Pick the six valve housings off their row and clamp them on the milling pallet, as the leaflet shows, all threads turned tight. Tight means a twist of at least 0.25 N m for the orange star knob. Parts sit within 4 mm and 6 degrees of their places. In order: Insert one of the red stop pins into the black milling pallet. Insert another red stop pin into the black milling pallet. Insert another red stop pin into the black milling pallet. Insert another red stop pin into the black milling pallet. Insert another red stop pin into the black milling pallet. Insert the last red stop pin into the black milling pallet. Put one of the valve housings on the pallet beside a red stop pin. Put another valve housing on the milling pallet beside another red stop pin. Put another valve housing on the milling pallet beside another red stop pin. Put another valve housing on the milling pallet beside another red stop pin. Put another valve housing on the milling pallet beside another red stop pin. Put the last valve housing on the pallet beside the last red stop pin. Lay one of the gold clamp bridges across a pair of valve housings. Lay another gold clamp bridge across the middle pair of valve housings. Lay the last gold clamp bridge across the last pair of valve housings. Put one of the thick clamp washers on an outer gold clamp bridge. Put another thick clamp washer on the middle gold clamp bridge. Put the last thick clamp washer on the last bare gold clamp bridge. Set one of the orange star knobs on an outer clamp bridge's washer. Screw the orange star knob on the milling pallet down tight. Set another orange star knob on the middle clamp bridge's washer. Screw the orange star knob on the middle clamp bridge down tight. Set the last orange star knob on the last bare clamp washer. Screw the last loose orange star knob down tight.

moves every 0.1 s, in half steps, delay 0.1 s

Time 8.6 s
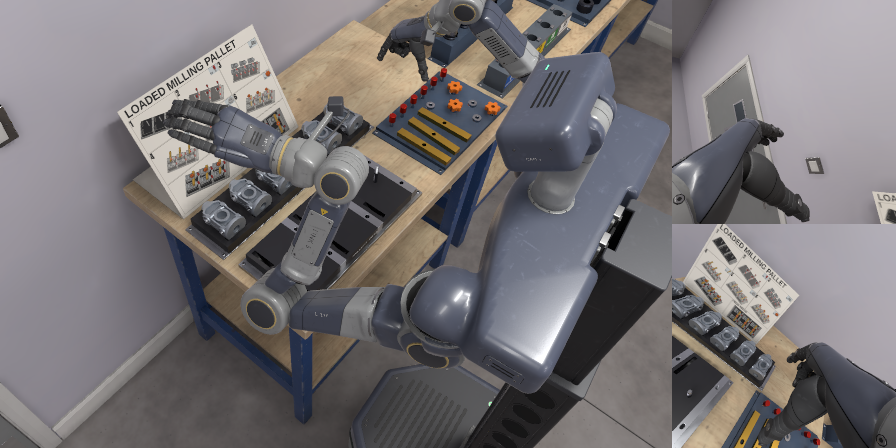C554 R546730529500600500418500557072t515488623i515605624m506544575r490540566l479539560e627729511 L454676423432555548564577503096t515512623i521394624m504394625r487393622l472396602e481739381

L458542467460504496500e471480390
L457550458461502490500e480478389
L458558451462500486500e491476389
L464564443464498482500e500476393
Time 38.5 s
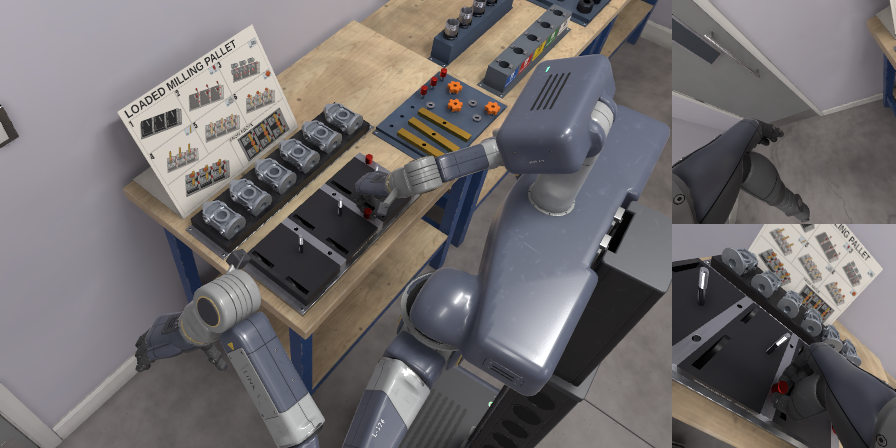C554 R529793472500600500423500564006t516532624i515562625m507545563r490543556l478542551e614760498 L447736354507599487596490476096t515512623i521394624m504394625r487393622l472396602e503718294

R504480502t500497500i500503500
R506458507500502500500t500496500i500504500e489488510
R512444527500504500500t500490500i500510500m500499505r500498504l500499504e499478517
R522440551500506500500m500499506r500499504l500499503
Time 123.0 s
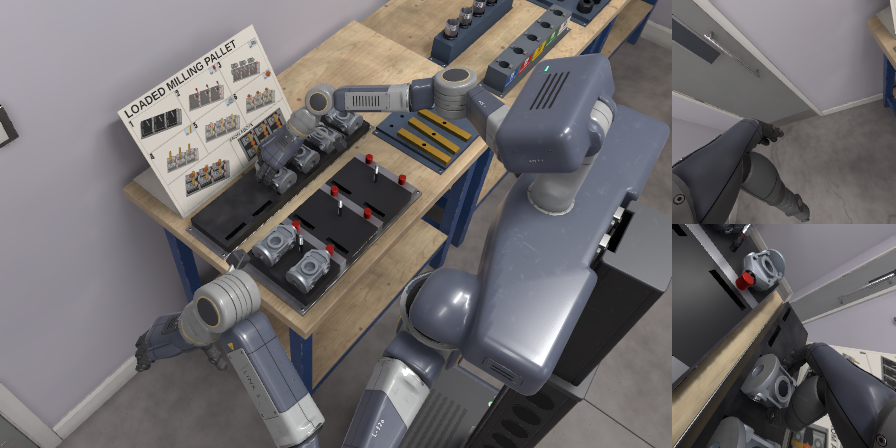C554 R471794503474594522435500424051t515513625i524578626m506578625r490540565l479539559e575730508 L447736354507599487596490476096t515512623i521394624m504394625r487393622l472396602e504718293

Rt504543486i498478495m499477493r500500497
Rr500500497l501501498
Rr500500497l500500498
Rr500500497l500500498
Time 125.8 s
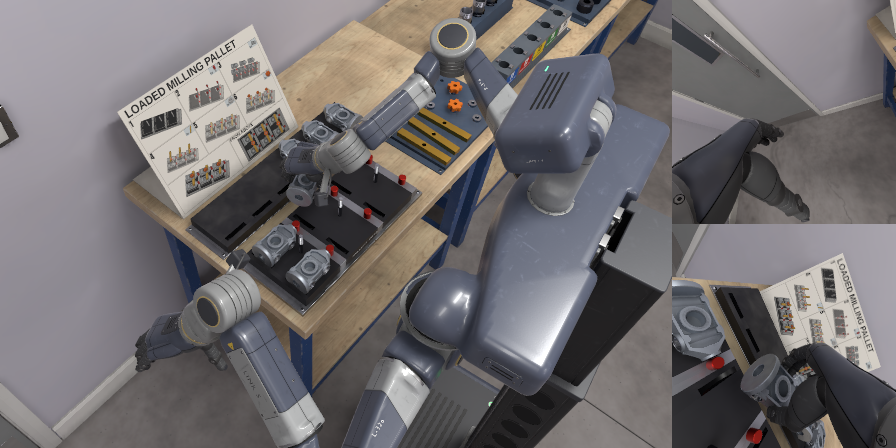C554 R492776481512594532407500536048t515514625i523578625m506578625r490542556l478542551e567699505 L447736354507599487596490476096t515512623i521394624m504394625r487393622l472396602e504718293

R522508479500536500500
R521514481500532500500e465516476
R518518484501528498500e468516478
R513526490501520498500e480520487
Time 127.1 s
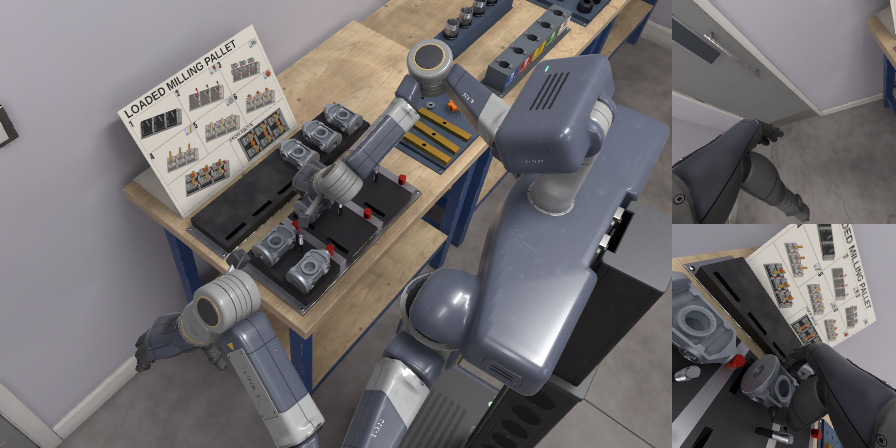C554 R498785476522594526424500566049t514514624i524578625m506578625r489543556l478542551e557707499 L447736354507599487596490476096t515512623i521394624m504394625r487393622l472396602e504718293

R503518499
R504520500
R504520500
R502512501
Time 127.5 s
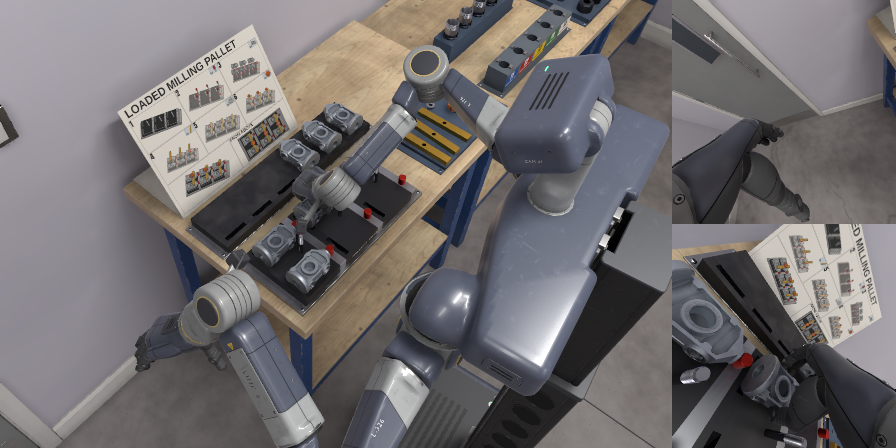C554 R498790476523594526425500566049t514514624i524578625m506578625r489543556l478542551e555710498 L447736354507599487596490476096t515512623i521394624m504394625r487393622l472396602e504718293

R502502501
Rt505543486
hold
hold
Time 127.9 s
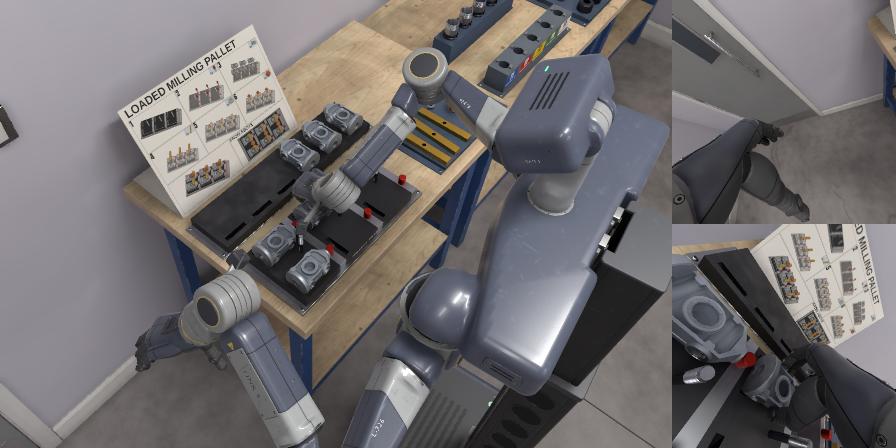C554 R498792476523594526425500566049t514514624i524578625m506578625r489543556l478542551e555711498 L447736354507599487596490476096t515512623i521394624m504394625r487393622l472396602e504718293

hold
R502498501
R502500501
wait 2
R502500501t502523496i499489499m500488498
Rt500499500i500499500m500499500
Rt500499500i500501500m500501500
Rt500498500i500503500m500503500
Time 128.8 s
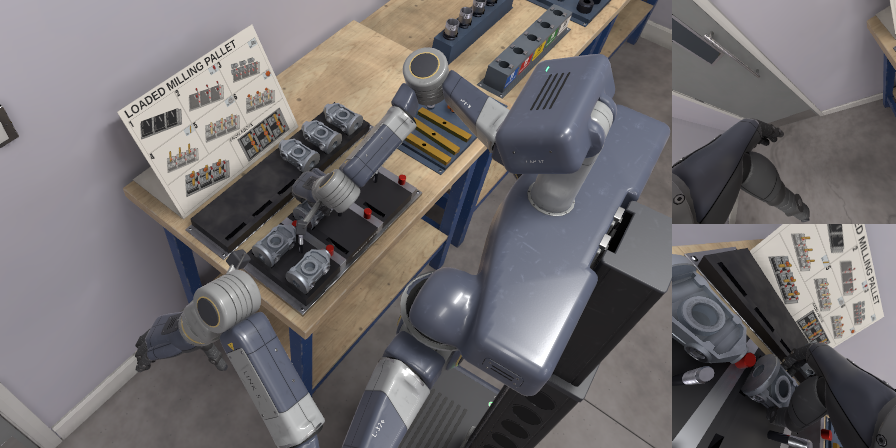C554 R497791476523594526425500566052t515512625i524579626m506579626r489543556l478542551e555711498 L447736354507599487596490476096t515512623i521394624m504394625r487393622l472396602e504718293

Rt500498500i500504500m500504500
R504496500t500493499i500508500m500507500r500499502l500499501
R504478502t501488499i500513500m500512500r501497503l501498505e502484501
R504456502t501492500i500508500m500508500r500498506l500499503e507470505
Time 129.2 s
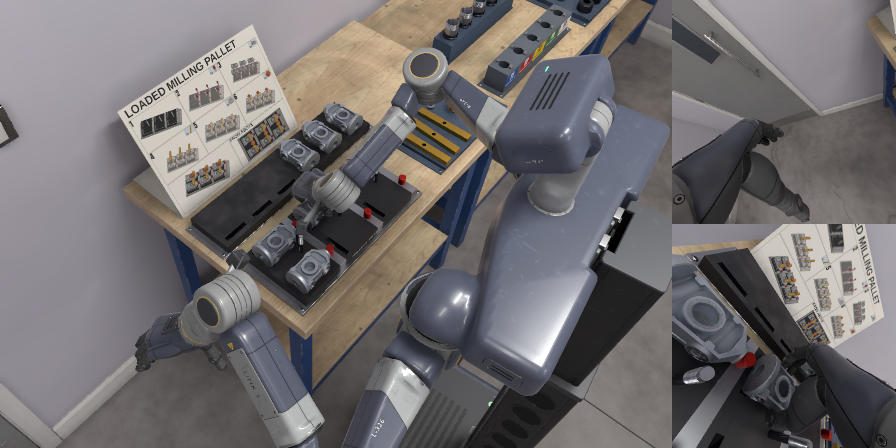C554 R498791476523594526425500566063t514507624i524586626m506585626r490542557l478542552e555711498 L447736354507599487596490476096t515512623i521394624m504394625r487393622l472396602e504718293

R500438504500496500500t500497500r500499504l501498505e510464507
R500434509500492500500r500500503l500500503e519460512
R500452520500480500500r500500502l500500502e531464520
R496474529500468500500r500500502l500500502
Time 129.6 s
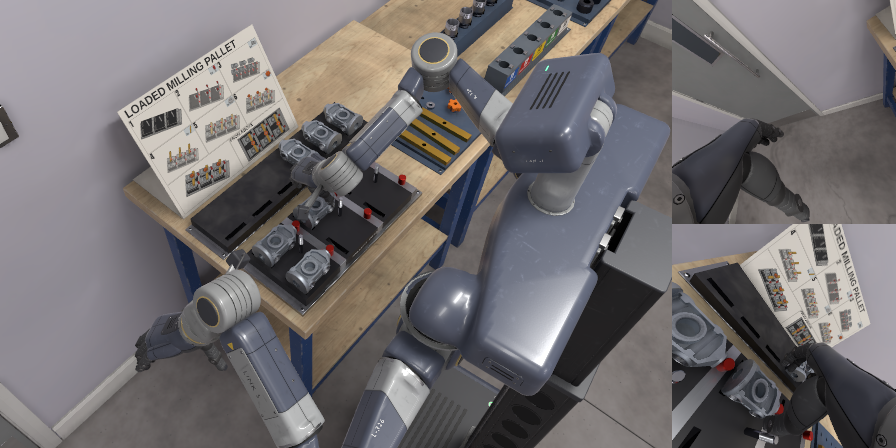C554 R497779477521594527422500563075t515501624i524591626m506591626r490540562l478540557e558703500 L447736354507599487596490476096t515512623i521394624m504394625r487393622l472396602e504718293

R493486536500464500500r500500502
R495490537500464500500r500500502
R496492535499464502500r500500502l501500501
R494490534499462502500e551486524
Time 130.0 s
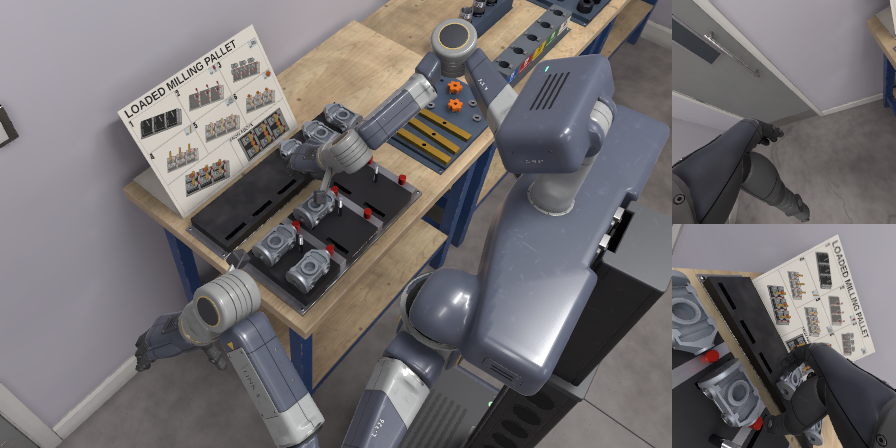C554 R495776485514594532408500539075t515502624i524591626m506591626r490540565l478540559e568699506 L447736354507599487596490476096t515512623i521394624m504394625r487393622l472396602e504718293

R496490535500462500500l501499501e550486521
R496492535500464500500e547488518
R495492537499464502500e546490515
R494492539499464502500
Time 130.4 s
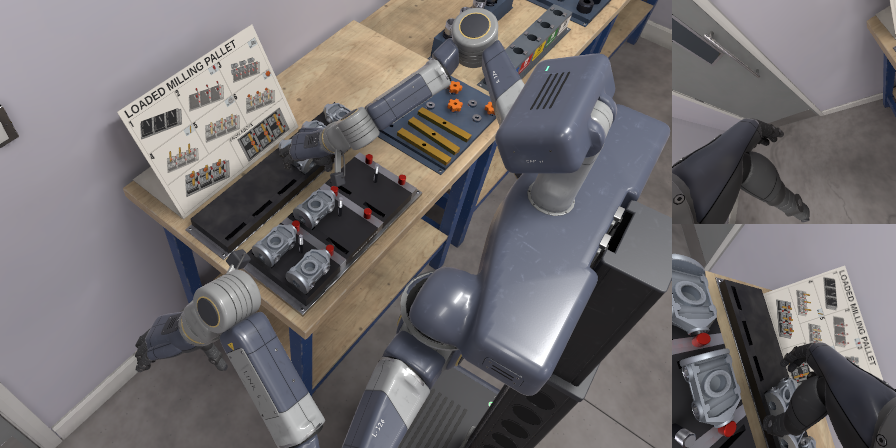C554 R493774493504594534401500512075t515502624i524591626m506591626r490540566l479539560e578696510 L447736354507599487596490476096t515512623i521394624m504394625r487393622l472396602e504718293

R495502537500464500500
R496512535500462500500
R496518535500462500500
R495518537500464500500
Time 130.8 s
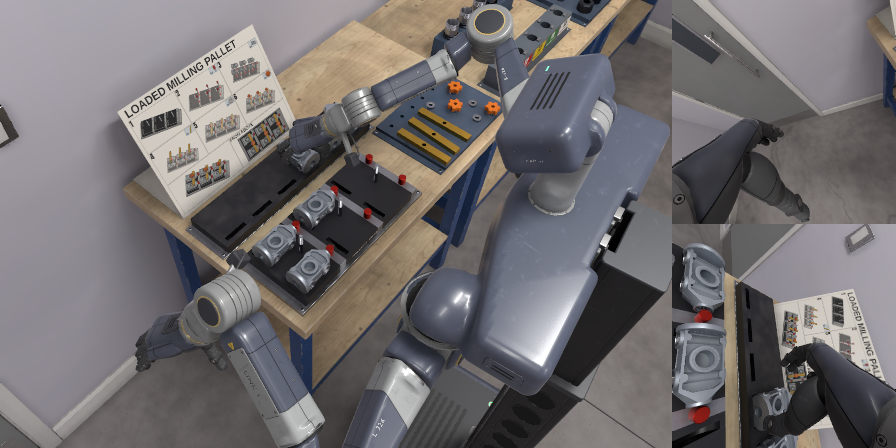C554 R491775501495594534401500484075t515502624i524591626m506591626r490540566l479539560e587696513 L447736354507599487596490476096t515512623i521394624m504394625r487393622l472396602e504718293

R495514537500464500500
R494508539500462500500
R495506537499462502500
R495508537499462502500
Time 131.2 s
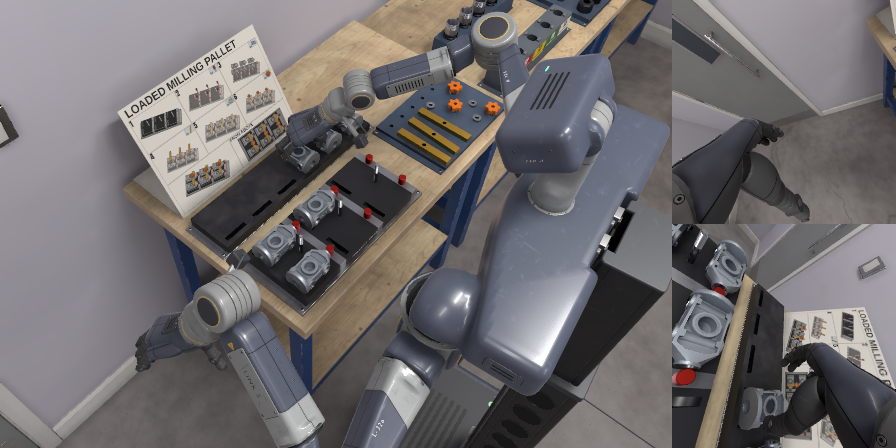C554 R489778509486594531409501458075t515502624i524591626m506591626r490540566l479539560e591702515 L447736354507599487596490476096t515512623i521394624m504394625r487393622l472396602e504718293

R495512537500462500500
R495514537502462501500
R495514533502464501500
R494514528500468500500e470534489
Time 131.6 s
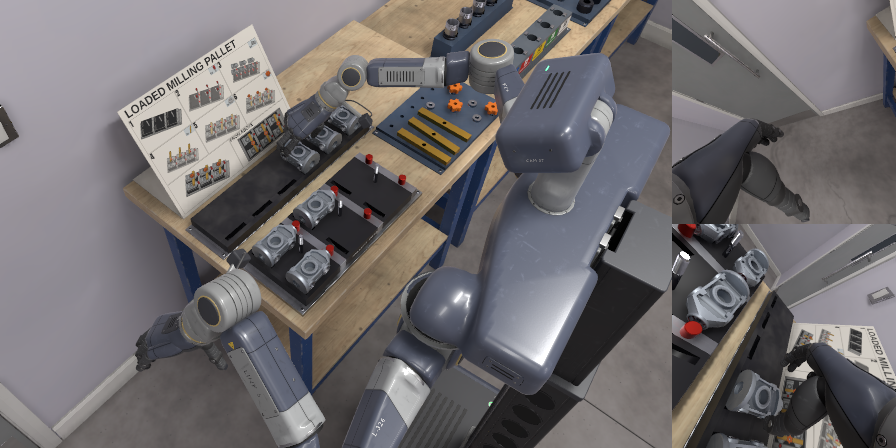C554 R487781517477594526424500434075t515502624i524591626m506591626r490540566l479539560e593718516 L447736354507599487596490476096t515512623i521394624m504394625r487393622l472396602e504718293

R497522518500476500500e472524490
R500528511502486501500
R502518505
hold
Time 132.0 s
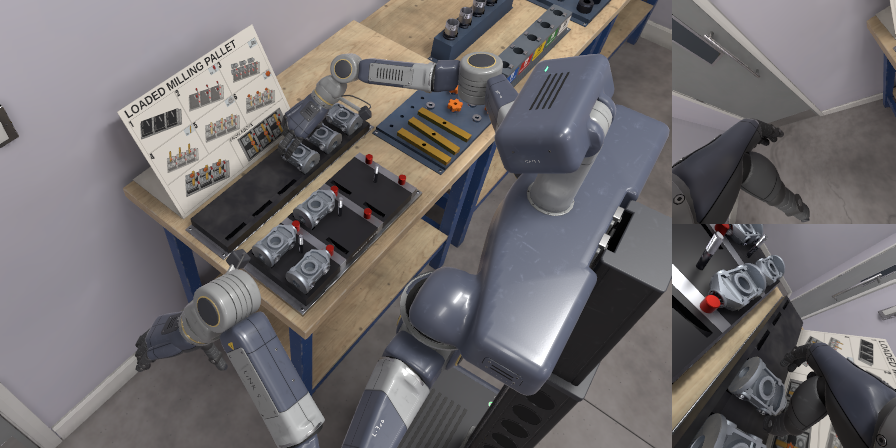C554 R486786520474594522435500424075t515502624i524591626m506591626r490540566l479539560e588725514 L447736354507599487596490476096t515512623i521394624m504394625r487393622l472396602e504718293

hold
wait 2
R501510498t500506501i500497500m500496500
R501520498i500496500
R503528499t500506500i500496500m500495499
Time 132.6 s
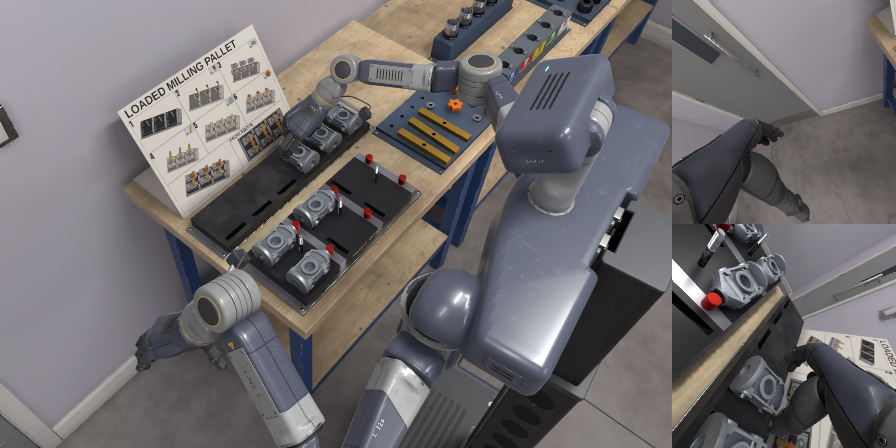C554 R486787521474594522435500424073t515503624i524591626m506590626r490540566l479539560e587726513 L447736354507599487596490476096t515512623i521394624m504394625r487393622l472396602e504718293

R503528499i500496500m500495500
R503524499t500503500i500496500m500495500
R504516500t500504500i500496500m500495500
Rt500504500i500495500m500495500
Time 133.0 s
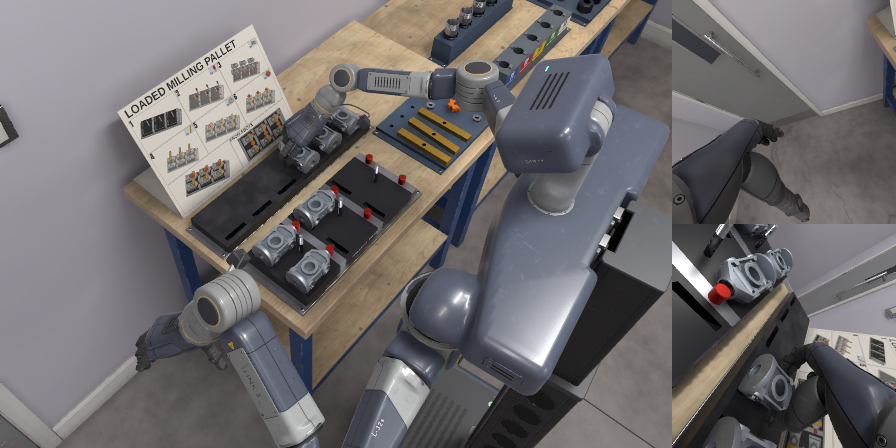C554 R486793520474594522435500424061t515509624i524585626m506584626r490540566l479539560e587730512 L447736354507599487596490476096t515512623i521394624m504394625r487393622l472396602e504718293

R502502501t500504500i500495500m500495500
Rt500504500i500495500m500500499
Rt500499500i500495500m500501500
Rt500507499i500497499m500495499
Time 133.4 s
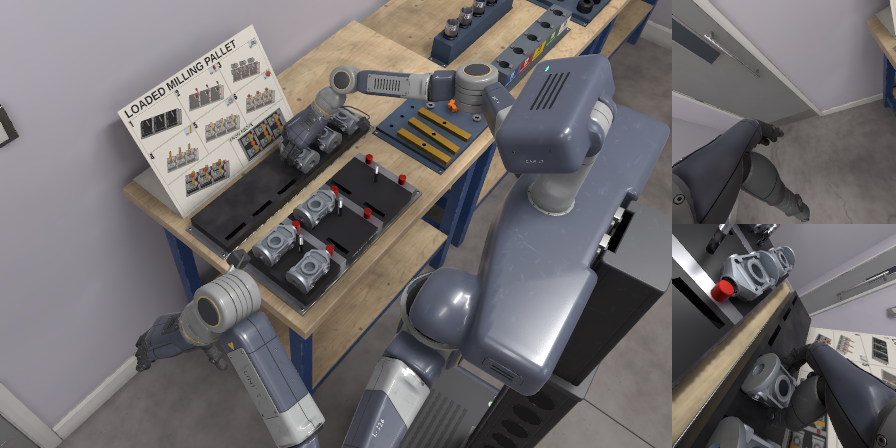C554 R486794520474594522435500424053t515512625i524580626m506581625r490540566l479539560e587730512 L447736354507599487596490476096t515512623i521394624m504394625r487393622l472396602e504718293

R503498499t501524496i499489498m500487497r500501498l500500498
Rt503539490i498482497m499481495r500500497
Rt504542487i498479496m499480494r500500497l501500497
Rt504543486i498478495m499478493r500500497
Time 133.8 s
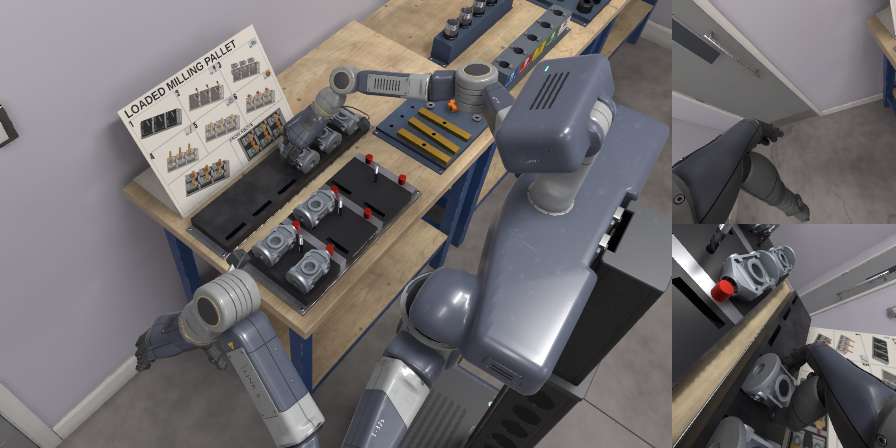C554 R486794520474594522435500424049t515515624i523578625m506578625r490540564l479539558e587730512 L447736354507599487596490476096t515512623i521394624m504394625r487393622l472396602e504718293

Ri498477495r500500497l501501497
Rr500500497
Rr500500497l500500498
Rr500501497l500500498
hold
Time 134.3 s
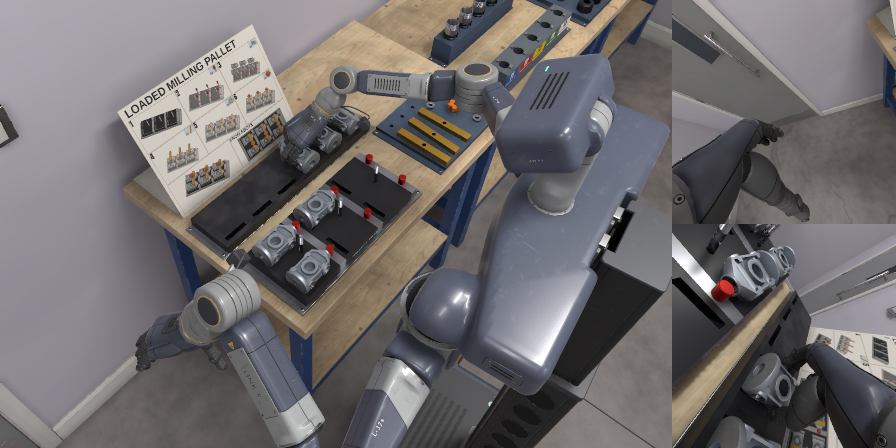C554 R486794520474594523435500424049t515515624i523578625m506578625r490540559l479539554e587730512 L447736354507599487596490476096t515512623i521394624m504394625r487393622l472396602e504718293

hold
R501496498r500501498l500501498
hold
hold
Rr499501499l500501499
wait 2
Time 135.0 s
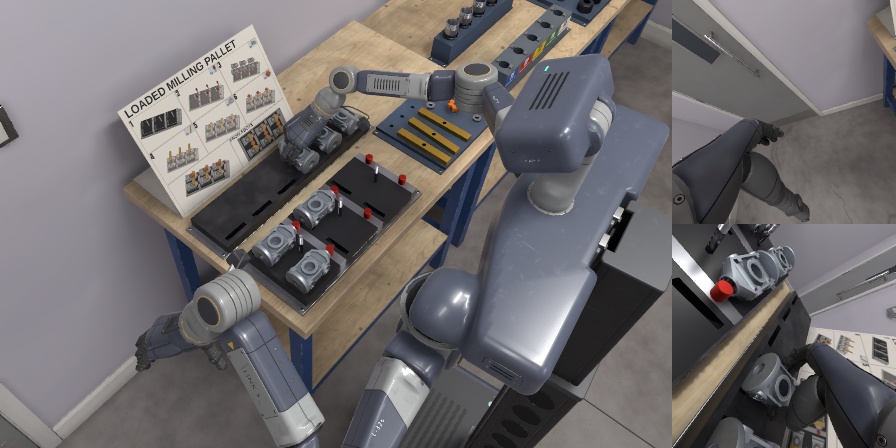C554 R486794520474594522435500424049t515515624i523579625m506578625r490542556l478541551e587730512 L447736354507599487596490476096t515512623i521394624m504394625r487393622l472396602e504718293

Re498516495
Re500528491
Re498532488
R503496499e497532488
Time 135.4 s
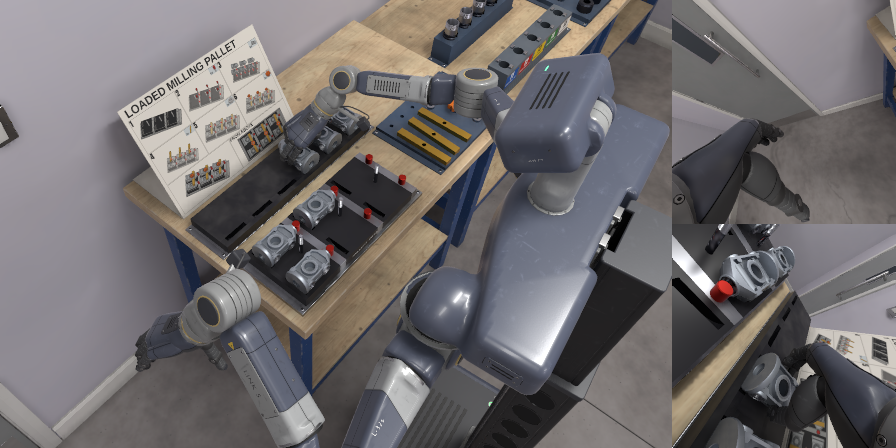C554 R486794520474594522435500424049t515515624i523579625m506578625r490542556l478541551e587733511 L447736354507599487596490476096t515512623i521394624m504394625r487393622l472396602e504718293

R503484497e497522492
R503466497e500502500
R505442493500504500500e507480509
R509424489500508500500e515468515
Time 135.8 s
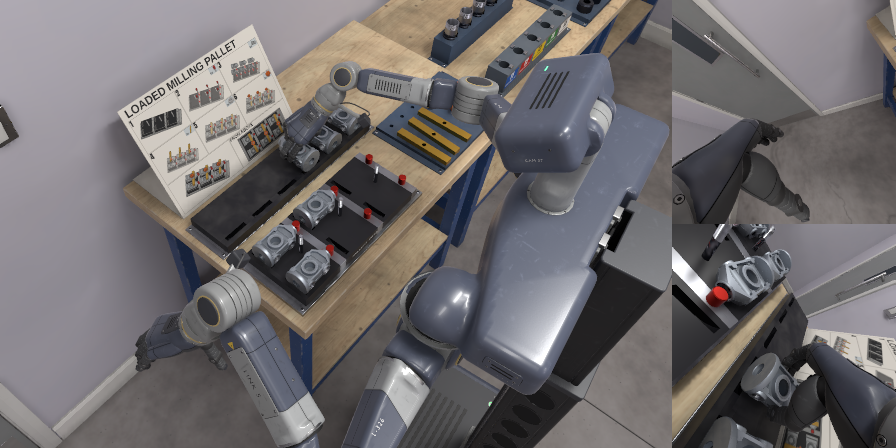C554 R486790520474594523435500424049t515515624i523579625m506578625r490542556l478541551e587738510 L447736354507599487596490476096t515512623i521394624m504394625r487393622l472396602e504718293

R515412476500518500500e529460519
R521408461500528500500e537452520
R525416452500532500500e538448519
R527428448500534500500e535448515
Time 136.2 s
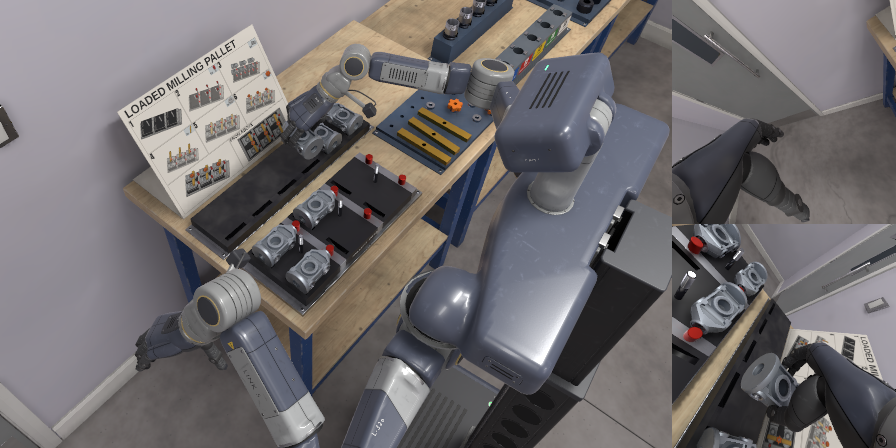C554 R489771514478594527424500435049t515515624i523579625m506578625r490542556l478541551e594729514 L447736354507599487596490476096t515512623i521394624m504394625r487393622l472396602e504718293

R527446448497536501500e526452511
R527460448497538501500
R526470450498538499500
R526474450498536499500
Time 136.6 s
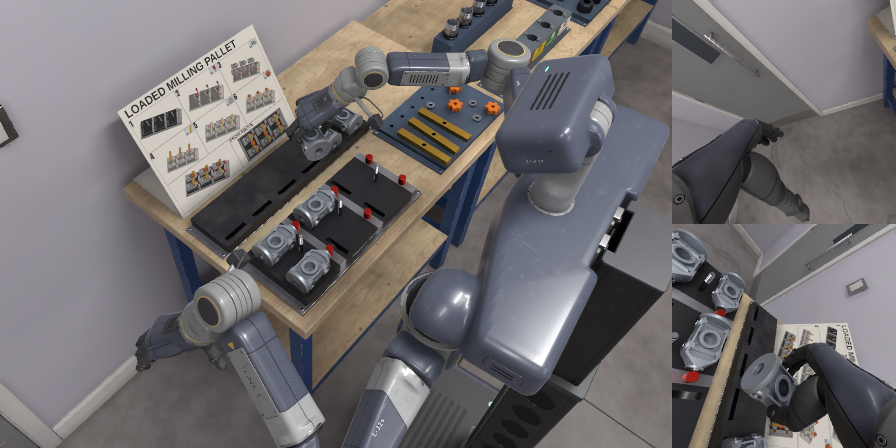C554 R495761503485594531409500458049t515515624i523579625m506578625r490542556l478541551e600718517 L447736354507599487596490476096t515512623i521394624m504394625r487393622l472396602e504718293

R527478448500536500500
R527480448500536500500
R527488448498536499500
R526498450498536499500
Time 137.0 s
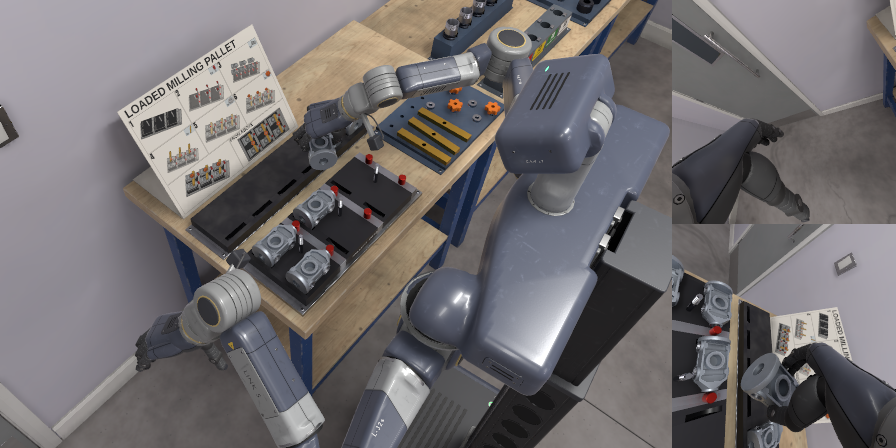C554 R500756492494594534401500484049t515515624i523579625m506578625r490542556l478541551e599711517 L447736354507599487596490476096t515512623i521394624m504394625r487393622l472396602e504718293

R528510451500538500500e457490494
R526518450500538500500e446492490
R526524450500536500500e442500488
R528528451500536500500
